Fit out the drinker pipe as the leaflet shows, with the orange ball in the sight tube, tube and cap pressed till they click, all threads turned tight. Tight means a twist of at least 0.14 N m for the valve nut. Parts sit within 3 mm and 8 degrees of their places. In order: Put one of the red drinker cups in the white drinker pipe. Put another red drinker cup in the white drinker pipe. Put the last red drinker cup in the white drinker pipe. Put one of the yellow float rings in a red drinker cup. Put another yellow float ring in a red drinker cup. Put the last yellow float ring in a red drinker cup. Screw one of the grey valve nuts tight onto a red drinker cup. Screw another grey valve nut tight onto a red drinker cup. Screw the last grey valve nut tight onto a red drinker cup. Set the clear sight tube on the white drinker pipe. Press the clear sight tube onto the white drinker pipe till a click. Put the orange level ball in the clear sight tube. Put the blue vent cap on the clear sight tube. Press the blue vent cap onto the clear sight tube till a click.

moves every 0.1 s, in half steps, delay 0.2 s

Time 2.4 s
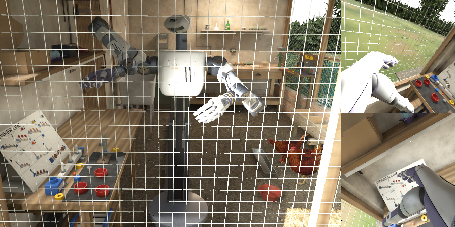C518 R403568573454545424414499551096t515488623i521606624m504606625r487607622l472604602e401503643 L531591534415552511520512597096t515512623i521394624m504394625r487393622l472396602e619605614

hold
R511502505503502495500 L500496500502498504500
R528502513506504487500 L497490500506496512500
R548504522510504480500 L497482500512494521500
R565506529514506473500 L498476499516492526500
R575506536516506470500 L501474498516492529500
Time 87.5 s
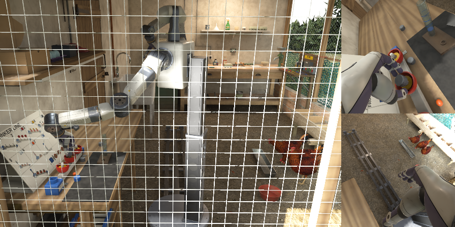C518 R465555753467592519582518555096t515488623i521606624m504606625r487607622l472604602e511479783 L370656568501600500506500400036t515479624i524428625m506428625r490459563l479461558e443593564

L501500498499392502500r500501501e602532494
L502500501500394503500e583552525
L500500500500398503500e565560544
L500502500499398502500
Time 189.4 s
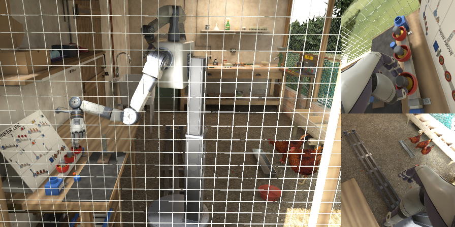C518 R465555753467592520582518555096t515488623i521606624m504606625r487607622l472604602e511479783 L370655593499600500474499597035t515478624i524428625m506428625r490460566l479461559e445619609

L499500502500498500500
hold
hold
hold
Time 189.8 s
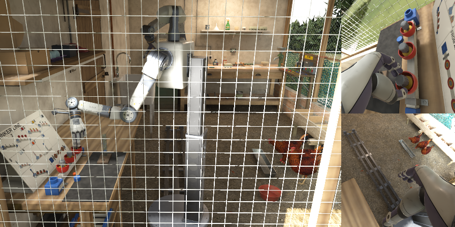C518 R465556753467592519582518555096t515488623i521606624m504606625r487607622l472604602e511479783 L371655594500600500457500590035t515478624i524428625m506428625r490460566l479461559e442619618

L497500500
L496502499
L497502500
hold
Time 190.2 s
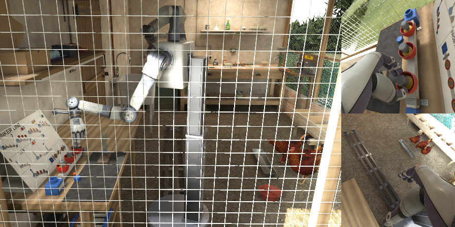C518 R465555753467592519582518555096t515488623i521606624m504606625r487607622l472604602e511479783 L371655594500600500457500590035t515478624i524428625m506428625r490460566l479461559e442619618

hold
L500500500
Lt500495500i500505500m500504500
hold
Lt500495500i500505500m500504500
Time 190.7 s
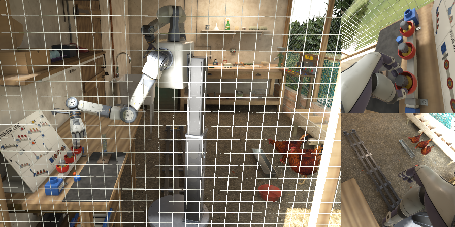C518 R465555753467592520582518555096t515488623i521606624m504606625r487607622l472604602e511479783 L370656594500600500457500590035t515478624i524428625m506428625r490460566l479461559e442619618

Lt500496500i500505500m500504500
Lt500496500i500505500m500504500
Lt500501500i499500500m500504500
Lt500494498i499503499m500502499
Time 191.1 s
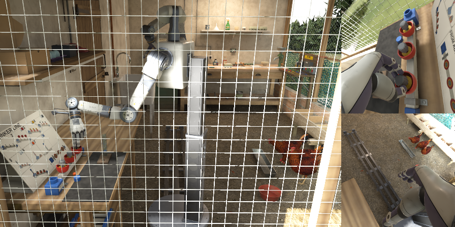C518 R465555753467592520582518555096t515488623i521606624m504606625r487607622l472604602e511479783 L370656594500600500457500590024t515473624i524434626m506433625r490460566l479461559e442619618

Lt501486496i499507498m500505498r500500497l500500498
L499502502500502500500t501485496i499508498
L500500500500516500500t501487497m500505498r500500497l501500497
L500500500500538500500i499508498m500506498r500500497
L500500500500568500500t501487497r500500497l501499497
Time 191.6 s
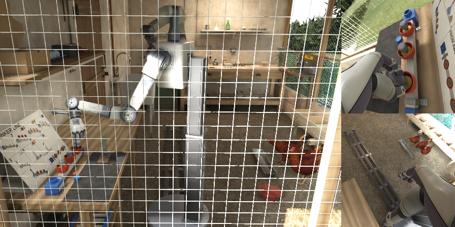C518 R465555753467592519582518555096t515488623i521606624m504606625r487607622l472604602e511479783 L370656594500600500459500591020t515470624i524435626m506435625r490460563l479461558e442619618

L500500500500596500500t501486496r500500497
L500500500499608502500i499509498m500507498r500500497l500500498
L500500500499610502500t501485495i499509497m500507497r500499497l500500498e582502402
L498500499500610500500t501484495m500508497l500500498
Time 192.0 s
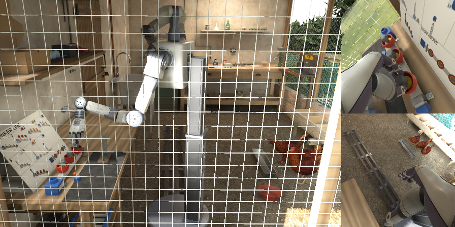C518 R465555753467592519582518555096t515488623i521606624m504606625r487607622l472604602e511479783 L370656594500600500514500599020t515471624i524435626m506435625r490460560l479460554e453623610

L498500499502610501500t502483495i498510497l500499498
L500500500502610501500t502481494m499508497r499499499e552454380
L499500502502610501500r499499499l500499499
L499500502502608501500l500499499
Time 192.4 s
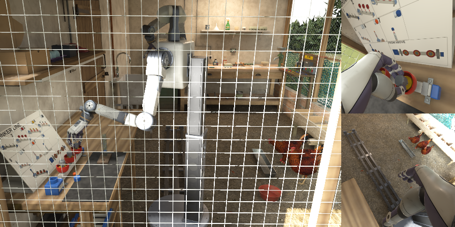C518 R465555753467592519582518555096t515488623i521606624m504606625r487607622l472604602e511479783 L370656593500600500582500557020t515471624i524436625m506435625r490459557l479460552e469621588

L499500502503606500500r500499499
L499500502501598498500
L499500502502586501500
L499500502502582501500e458438463
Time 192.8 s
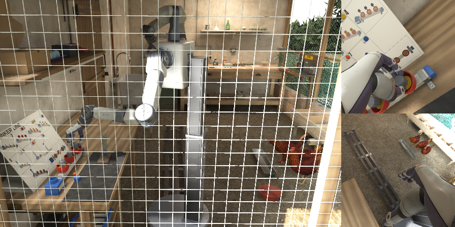C518 R466555753467592520582518555096t515488623i521606624m504606625r487607622l472604602e511479783 L370656593501600499598499481020t514470624i523436625m505435625r490458556l478459551e472604562

L499500502503582500500
L499500502503582500500
L499500502502588501500
L498500503500600500500
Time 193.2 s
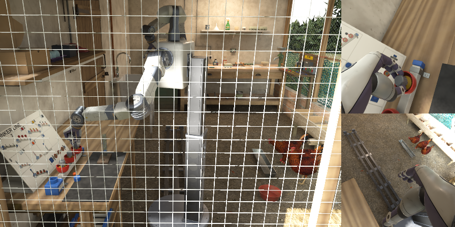C518 R466555753467592520582518555096t515488623i521606624m504606625r487607622l472604602e511479783 L370656593500600499574499433020t515471624i523436625m505436625r490458556l478459551e463590553

L498500503500608500500
L499500504501612498500
L499500504501612498500e401490562
L499500504498614499500
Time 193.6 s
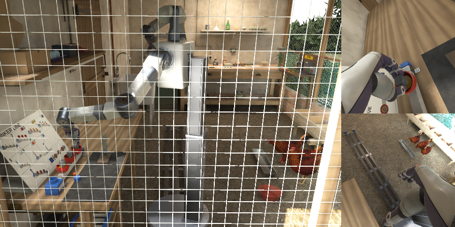C518 R465555753467592520582518555096t515488623i521606624m504606625r487607622l472604602e511479783 L370656593499600500503500400020t516471624i523436625m505436625r490458556l478459551e448591560

L502498504498608499500
L502498504498600499500t495482494i499511496r500499500
L503498502498592499500
L502498501498588499500t490483494m501505498
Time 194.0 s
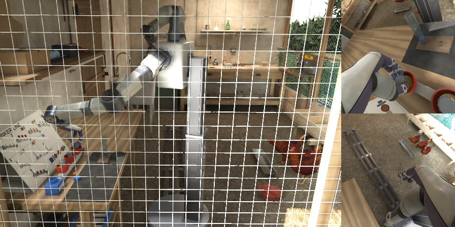C518 R465555753467592520582518555096t515488623i521606624m504606625r487607622l472604602e511479783 L370656593499600501431500428018t522470624i523435626m505438624r490458556l478459551e429589573

L502498501498582499500e471484526
L500498503498576499500t488483494e477474511
L499498504500560500500
L498498506500532500500t486484494i499508498m501507497e492486501
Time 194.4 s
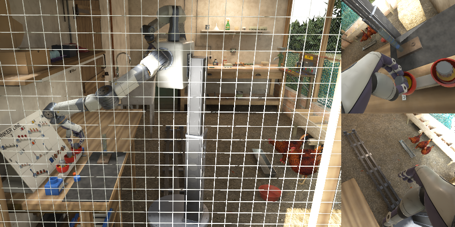C518 R465555753467592520582518555096t515488623i521606624m504606625r487607622l472604602e511479783 L370656593500600500402500482017t523469624i524437624m505437624r490457556l478459551e421586581

Li499504499
hold
hold
L499498512502502501500t491487496i500502500m500506497
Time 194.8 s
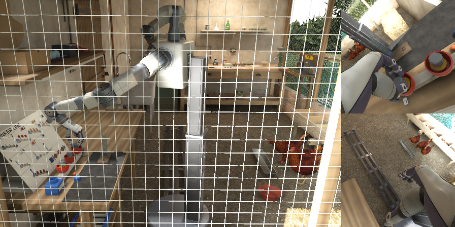C518 R465555753467592520582518555096t515488623i521606624m504606625r487607622l472604602e511479783 L370656592500600500400500502014t522467623i523440624m506436625r490457556l478459551e419583581

Lt489496500i500492503m500509493
Lt491515503i498475504m499519478r500501502l500500501
Lt493532502i495464501m500522462r500502504l500500503
Lt496535499i494469497m499520456r500501506l501502506
Lt500527497i495480495m500516466r500501504l500501504
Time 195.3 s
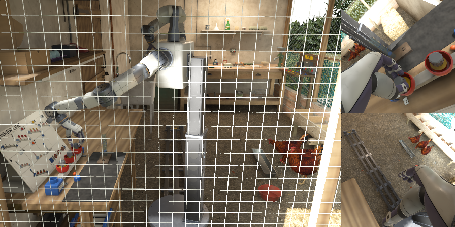C518 R465555753467592520582518555096t515488623i521606624m504606625r487607622l472604602e511479783 L371656592500600500400500502024t520472625i523429628m506437621r490457557l478459551e419583581

Lt500516497i497490497m501501487
Li498496499m501500495r500500502l500500502
Li499499500m500500496r500500502
L504500501500486500500t499488501i499512502r500501504l501501503
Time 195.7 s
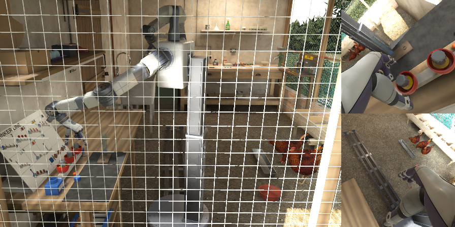C518 R465555753467592519582518555096t515488623i521606624m504606625r487607622l472604602e511479783 L370656594500600500400500503068t516509624i516395624m506456578r490459562l478460556e419583581

L502500501500446500500t499489501i499512502m500500499
L500500500500408500500t500487500i500511500
L498502499500392500500t500489500
L500502497500390500500t500488500i500502498
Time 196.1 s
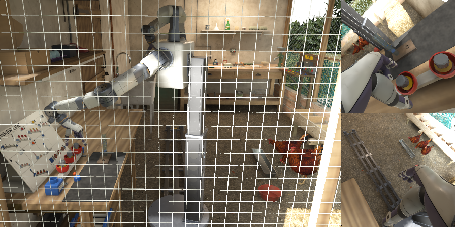C518 R466555753467592519582518555096t515488623i521606624m504606625r487607622l472604602e511479783 L370656594500600500401500485055t515502625i515407627m506456574r490460566l479461559e419583581

L501500498502390501500t500486500i500508499e563504429
L503498500502390501500t500489500i500512500
L502496501502388501500t500491500i500512500
L500498500502388501500t500499500
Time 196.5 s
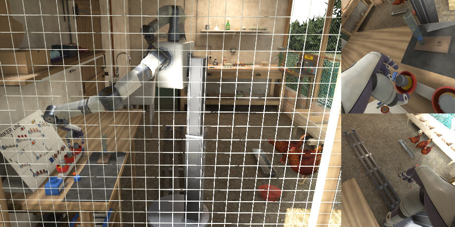C518 R465555753467592519582518555096t515488623i521606624m504606625r487607622l472604602e511479783 L370656593500600499434500425041t515490624i515411625m506456574r490460566l479461559e429585570

L500500500502390501500t500499500i500505500e579460426
L500500500502396501500t500502500i500501500
L500498503500414503500t501494499i501507499m500500499r500500499l500500499
L500498503500432503500t500499500i500502500m500501500l500500501e519446470
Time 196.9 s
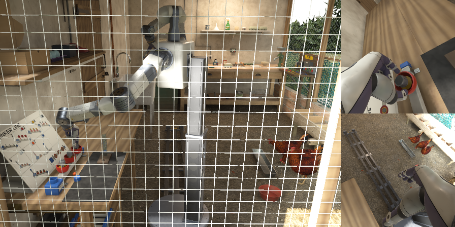C518 R465555753467592519582518555096t515488623i521606624m504606625r487607622l472604602e511479783 L370656593501600499521499402025t515481625i515425625m506456574r490460566l479461559e446581554

L500500503502442501500t501492499i501508499m500500499r500500498l500500499
L500500500500446500500t500498500i500502500m500500501r499500500l500500501
L502502501500450500500t499501500i499498500r500500501
L500500503502454501500t499503501m500500501
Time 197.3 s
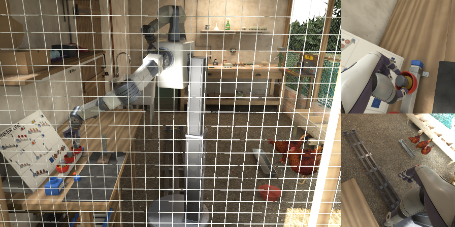C518 R465555753467592520582518555096t515488623i521606624m504606625r487607622l472604602e511479783 L370656593500600500570500428019t515478624i516429625m506457574r490460565l479461559e452570547

L503500502503456500500
L500498500500456500500t500501500e508506499
L500500500500448500500
L497500500500434500500
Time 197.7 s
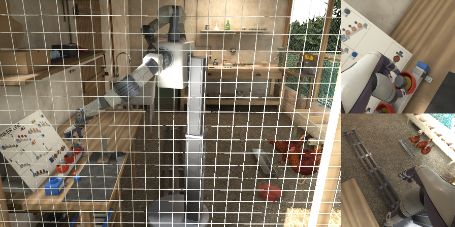C518 R465555753467592520582518555096t515488623i521606624m504606625r487607622l472604602e511479783 L370656594500600500590500456021t515478625i515428625m506457574r490460566l479461560e453566546

L498502499500422500500
L498498499499408502500
L500498500499398502500
L510490503500420500500
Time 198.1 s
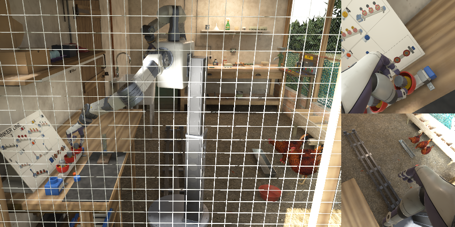C518 R465555753467592520582518555096t515488623i521606624m504606625r487607622l472604602e511479783 L370656594500600501600500501021t515479624i515428625m506457574r490460566l479461560e456575547

L528480505498456499500
L547468504498476499500e510490490
L565462505500474497500i500504500e514482483
L571456507501470498500
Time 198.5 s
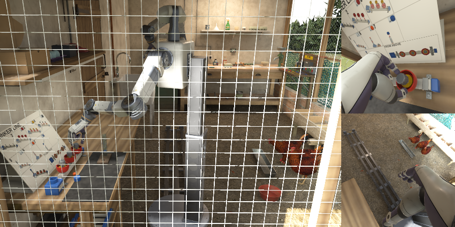C518 R465555753467592519582518555096t515488623i521606624m504606625r487607622l472604602e511479783 L373654594499600500584501554023t515479624i515424625m506457574r490460566l479461560e458590555

L571452507500468500500i500501500
L569454507498466499500
L569454507500466497500
L570454508500468497500
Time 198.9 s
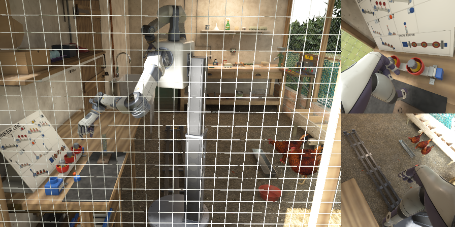C518 R466555753467592520582518555096t515488623i521606624m504606625r487607622l472604602e511479783 L387644595499600500571501571021t515479624i515428625m506457574r490460566l479461560e462587551

L570454508501468498500
L564460506501470498500e500498497
L556464508501474498500e457436474
L539474503500482497500e443412469
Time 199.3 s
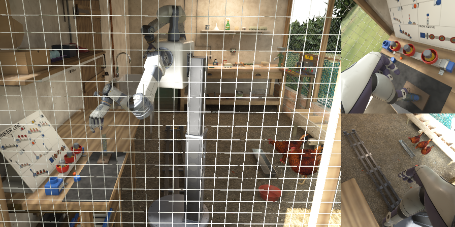C518 R465555753467592520582518555096t515488623i521606624m504606625r487607622l472604602e511479783 L402634597499600500551500586021t515479624i515427625m506457574r490460566l479461560e466589552

L518488498e467444484
Le490484497
hold
hold
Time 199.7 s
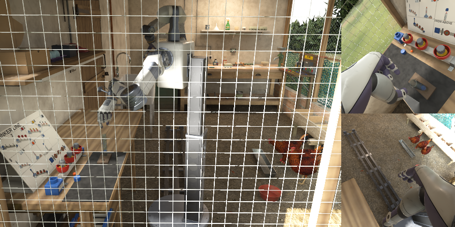C518 R465555753467592519582518555096t515488623i521606624m504606625r487607622l472604602e511479783 L411628597499600500539501592021t515479624i515427625m506457574r490460566l479461560e459577547

hold
hold
hold
hold
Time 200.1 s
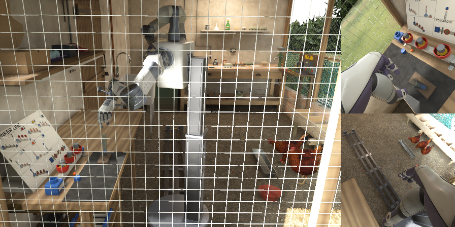C518 R465555753467592520582518555096t515488623i521606624m504606625r487607622l472604602e511479783 L411628597500600500539500592021t515479624i515427625m506457574r490460566l479461560e458577547

L501500498
L501500498500498500500
hold
L499506502
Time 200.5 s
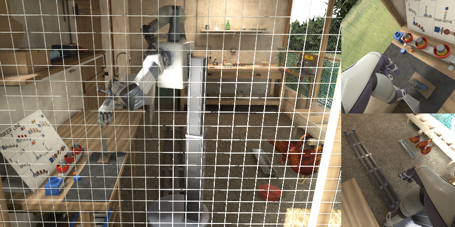C518 R465555753467592520582518555096t515488623i521606624m504606625r487607622l472604602e511479783 L411629597500600500539500592021t515479624i515427625m506457574r490460566l479461560e458577547

L490536503
L483566503
L488572503
L496558502
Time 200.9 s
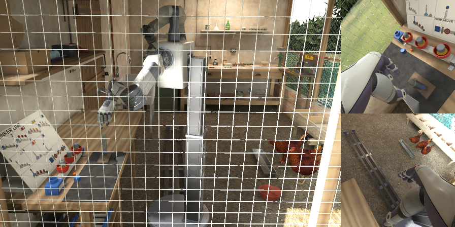C518 R465555753467592519582518555096t515488623i521606624m504606625r487607622l472604602e511479783 L410632598500600500538500592021t515479624i515427625m506457574r490460566l479461560e459579548

L500540500500500500500
L501524498
L500512500
L500504500
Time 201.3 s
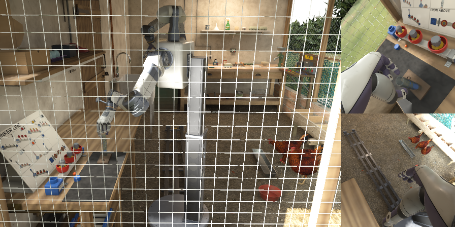C518 R465555753467592519582518555096t515488623i521606624m504606625r487607622l472604602e511479783 L409644598500600500538500592021t515479624i515427625m506457574r490460566l479461560e461586551

hold
hold
Lt500495500i500505500
hold
Li500505500
